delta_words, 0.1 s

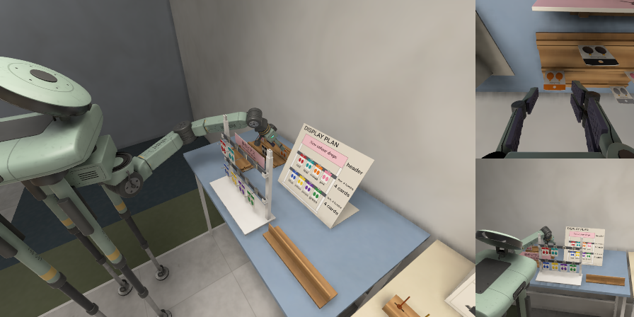R 173 637 954, 51 81 28, -49 1 87, 58. Base. Camera 747, -4 60 80, 100 7 0

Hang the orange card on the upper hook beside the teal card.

R right 9 down 16 away 2 tipaway 0 B500500500
